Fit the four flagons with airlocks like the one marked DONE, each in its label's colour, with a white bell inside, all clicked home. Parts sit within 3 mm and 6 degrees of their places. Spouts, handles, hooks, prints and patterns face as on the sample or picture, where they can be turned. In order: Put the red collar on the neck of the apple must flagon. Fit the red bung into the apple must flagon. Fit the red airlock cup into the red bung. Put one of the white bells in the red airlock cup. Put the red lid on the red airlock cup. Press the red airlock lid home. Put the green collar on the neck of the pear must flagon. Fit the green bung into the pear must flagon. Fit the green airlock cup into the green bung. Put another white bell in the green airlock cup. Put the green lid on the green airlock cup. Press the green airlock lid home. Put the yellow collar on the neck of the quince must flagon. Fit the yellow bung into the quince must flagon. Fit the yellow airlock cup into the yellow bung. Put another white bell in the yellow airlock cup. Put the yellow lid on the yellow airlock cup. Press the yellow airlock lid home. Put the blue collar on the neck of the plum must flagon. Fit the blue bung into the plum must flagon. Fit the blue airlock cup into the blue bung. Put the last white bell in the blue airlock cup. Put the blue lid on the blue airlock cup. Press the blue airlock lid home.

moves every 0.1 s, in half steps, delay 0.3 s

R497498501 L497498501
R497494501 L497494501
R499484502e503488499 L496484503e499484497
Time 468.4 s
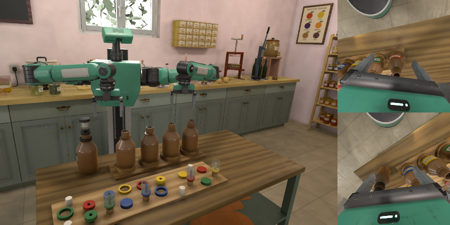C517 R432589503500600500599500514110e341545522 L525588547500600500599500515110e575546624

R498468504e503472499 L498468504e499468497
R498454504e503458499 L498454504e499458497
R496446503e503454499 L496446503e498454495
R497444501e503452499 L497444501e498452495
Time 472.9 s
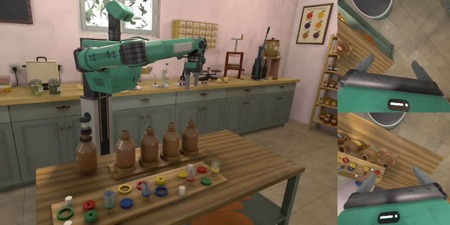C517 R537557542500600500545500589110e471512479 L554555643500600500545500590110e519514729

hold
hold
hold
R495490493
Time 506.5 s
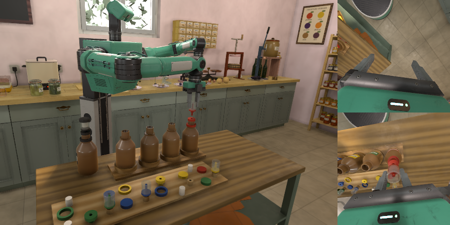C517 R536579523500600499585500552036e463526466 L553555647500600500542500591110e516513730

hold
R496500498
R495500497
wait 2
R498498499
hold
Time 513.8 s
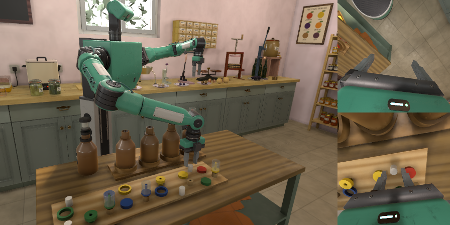C517 R533637477500600499586501552043e446552458 L553555646500600500542500591110e516514730

R497498501500500500474
hold
hold
hold
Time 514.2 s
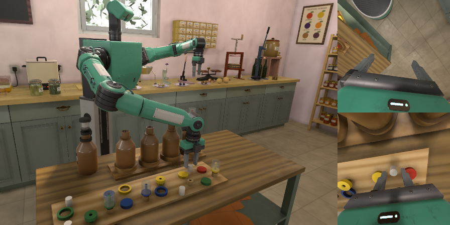C517 R532638477500600499586501552039e446552458 L553555647500600500542500591110e516514730

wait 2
R498492499
R498474499
R497452501e503472493
R498422504
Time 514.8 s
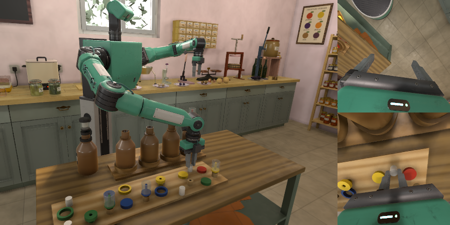C517 R532637477500600499585501552022e446552458 L553555647500600500542500591110e516514730

R498398508
R499388515
R499388526
R500390538
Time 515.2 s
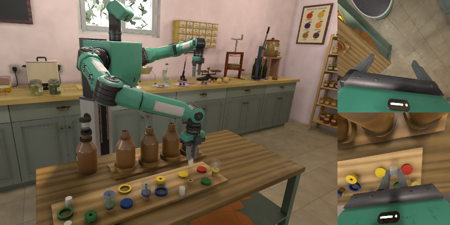C517 R533623478500600499586500552022e445544455 L553555647500600500542500591110e516514730

R502392547
R504398557
R503402563
R503408572500498500500
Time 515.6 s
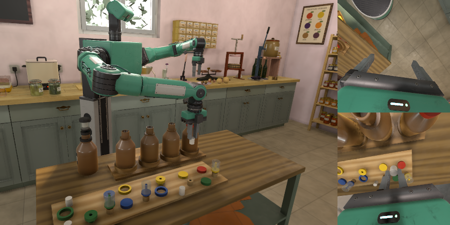C517 R533599485500600499586500552022e445535455 L553555646500600500542500591110e516514730

R503414577
R504420584
R502428588
R503442586e547464536
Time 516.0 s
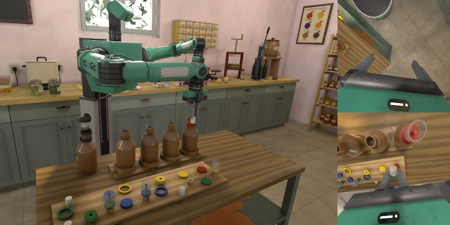C517 R535580500500600499585500552022e451527458 L553555647500600500542500591110e516514730

R504458580e542474533
R503486559
R501510536
R498520514
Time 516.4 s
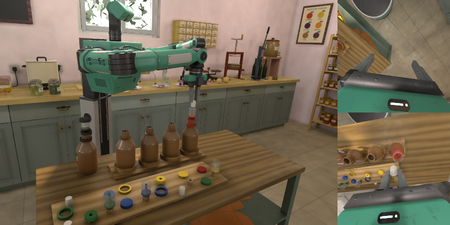C517 R536568518500600499585500552022e460520464 L553555647500600500542500591110e516514730

R496514503
hold
hold
hold
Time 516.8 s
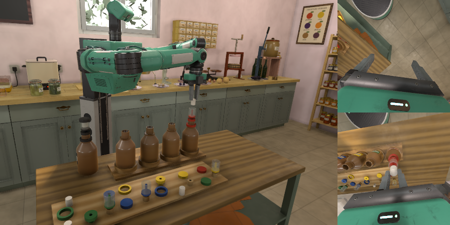C517 R536570523500600499585500552022e463521466 L553555646500600500542500591110e516514730

R498504499
R498510499
R496516498
R496516498
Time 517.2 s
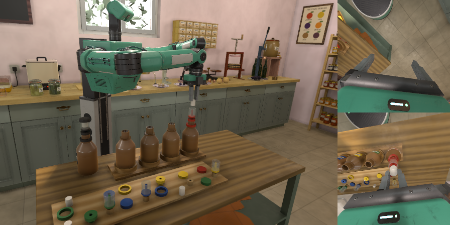C517 R536571523500600500585500552022e463522466 L553555647500600500542500591110e516514730

R496520498
R496524498
R496526498
R498524499
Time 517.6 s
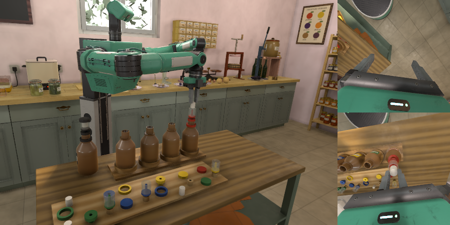C517 R536575523500600499585500552022e463523466 L553555647500600500542500591110e516514730

R498518499
R498510499
hold
R496500500
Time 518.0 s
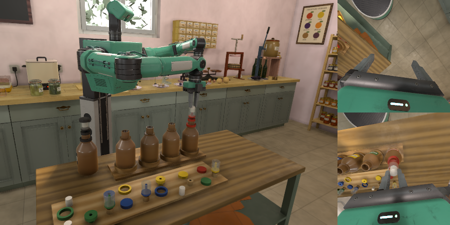C517 R537580523500600499585500552022e463526466 L553555647500600500542500591110e516514730

hold
hold
hold
hold
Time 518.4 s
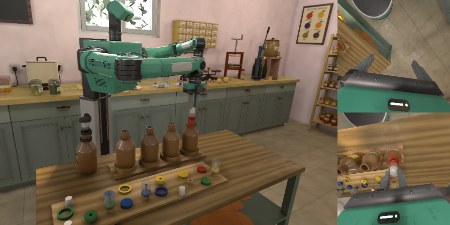C517 R536581523500600499585500552022e463526466 L553555647500600500542500591110e516514730

hold
R496500498
hold
hold
R495498496
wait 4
R496500500500500500518
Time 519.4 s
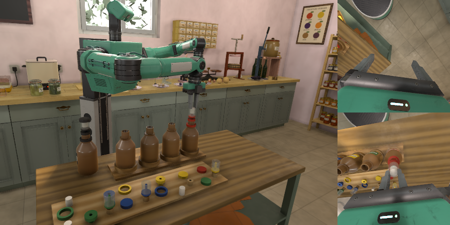C517 R536581523500600500585500552022e462527466 L553555647500600500542500591110e516514730

hold
hold
hold
R499488497
R499470497
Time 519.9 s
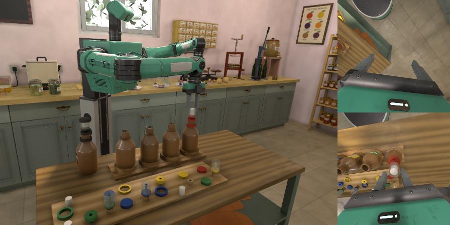C517 R536581523500600499585500552040e462527466 L553555647500600500542500591110e516514730

R502462483501500498526
R507470457
R514494429500500500500
R518528411
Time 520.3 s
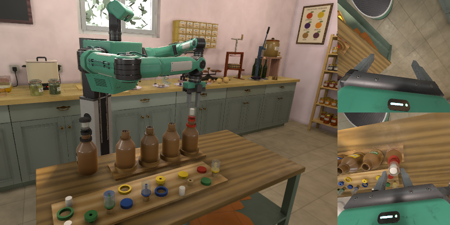C517 R536577522500600500585500552040e462525465 L553555647500600500542500591110e516514730

R518556407
R519568409
R516576417
R517582424
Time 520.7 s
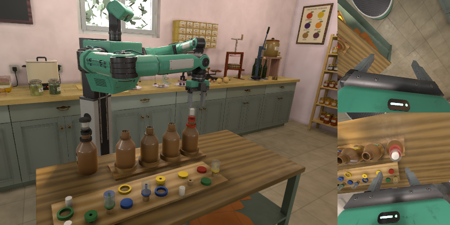C517 R540579507500600500585500552066e457527462 L553555647500600500542500591110e516514730

R514588429
R513594435
R510600447
R509604458e508544515
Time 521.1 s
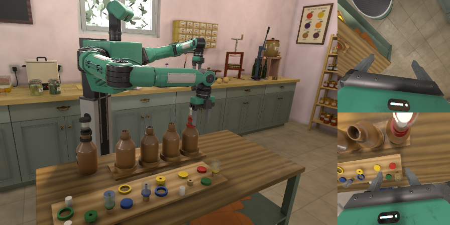C517 R544596490500600500585501552066e455535461 L553555647500600500542500591110e516514730

R506604469e515542519
R502598481e516544521
R500582491e515544520
R499560497
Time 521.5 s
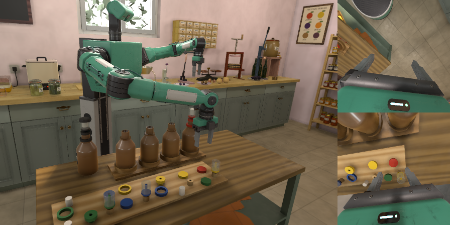C517 R546618479499600500585501552066e457544463 L553555646500600500542500591110e516514730

R498538499
R498520499
R498508499
hold
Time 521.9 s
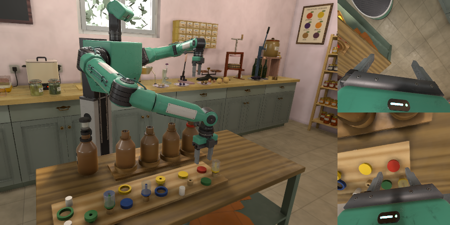C517 R547634477500600499585501553066e458551466 L553555647500600500542500591110e516514730

hold
hold
hold
R497498501500502500500
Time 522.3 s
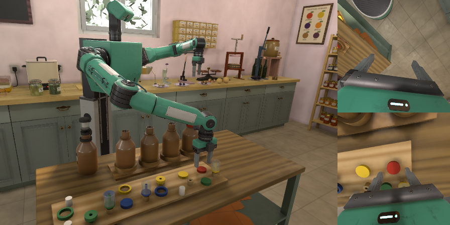C517 R547636477500600499585501553066e458552466 L553555647500600500542500591110e516514730

R499496502
hold
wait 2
R496514500
R495528502
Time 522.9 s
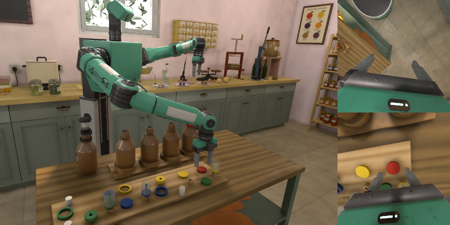C517 R547636477500600499586501552066e459552466 L553555647500600500542500591110e516514730

R496534503
R498526499
R498516499
R496510498
